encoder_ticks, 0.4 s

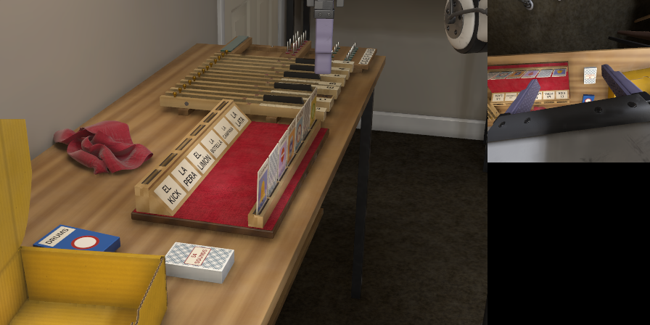R joints -108 108 60 130 56 100 150, 486 181 305, 0 0 -100, 0 100 0, 110. Torso joints 639. Camera 481 1185 571, 11 -91 -39, -99 -11 -1
823,3278,2728,3523,2690,3184,3757,110,639

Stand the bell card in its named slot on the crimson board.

838,3283,2754,3532,2704,3159,3716,70,639
